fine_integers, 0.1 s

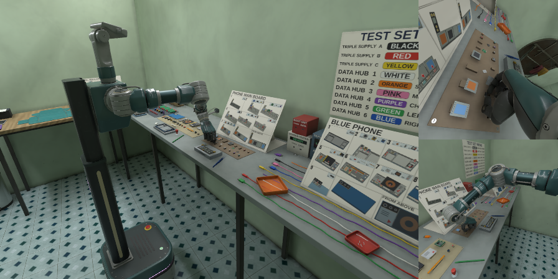R 545 -125 -2, 2 -5 -100, -23 -97 4, 0, tips 18 35 105, 19 58 107, 7 43 69, -10 40 61, -21 40 55. Base. Camera -191 -1189 565, 51 76 -39, 82 -58 -5
54505,-12509,-228,30752,-3547,441,3,1763,3543,10531,1885,5756,10726,672,4336,6869,-971,3998,6114,-2108,3970,5498,0,0,0

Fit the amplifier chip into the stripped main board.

54479,-12467,-482,30768,-3539,402,0,1817,3723,10456,1927,5497,10632,670,4332,6733,-976,4103,6020,-2091,4085,5364,0,-12,1
